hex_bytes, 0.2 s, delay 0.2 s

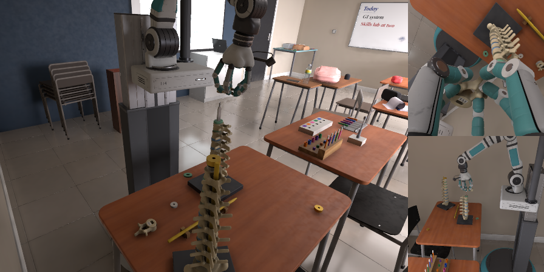R 100 214 783, -11 99 12, -90 -5 -44, 30, tips 0 -20 143, 21 -7 143, 11 14 142, -14 27 145, -26 -13 144. Base. Camera 574, 2 44 90, 100 -5 0

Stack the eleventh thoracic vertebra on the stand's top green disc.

8768748717FD818806E8A800800800800800800800800800800800800800800800800800800
